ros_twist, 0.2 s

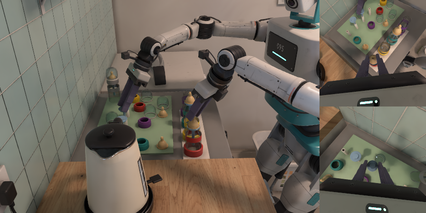R 732 -91 99, 49 11 -87, 22 -98 0, 41. L 504 140 160, 30 -40 -87, -80 -60 0, 26. Base. Camera 738 1024 679, -12 -87 -47, -99 16 -4

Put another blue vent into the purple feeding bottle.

right_twist: {linear: {x: 0.001, y: 0.001, z: 0.100}, angular: {x: 0.00, y: 0.00, z: 0.00}}
right_gripper: {position: 0.035}
left_twist: {linear: {x: 0.033, y: -0.012, z: 0.082}, angular: {x: 0.02, y: 0.01, z: 0.13}}
left_gripper: {position: 0.026}
cmd_vel: {linear: {x: 0.000, y: 0.000}, angular: {z: 0.00}}
